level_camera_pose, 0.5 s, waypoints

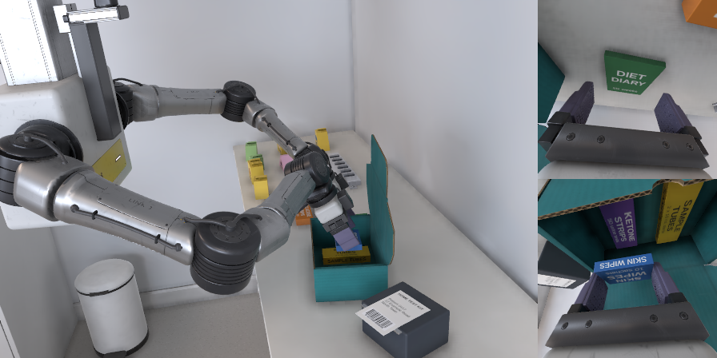R 123 531 933, 46 89 -3, 5 0 100, 69. L 156 607 1211, 51 86 1, -2 0 100, 94. Base. Camera 657, -4 38 92, 100 10 0
R531633483546589497505500600069 L539652553551586501498500600094 B500500500

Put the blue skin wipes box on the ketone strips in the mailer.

R531638483546589497505500600066 L541655553551586501498500600091
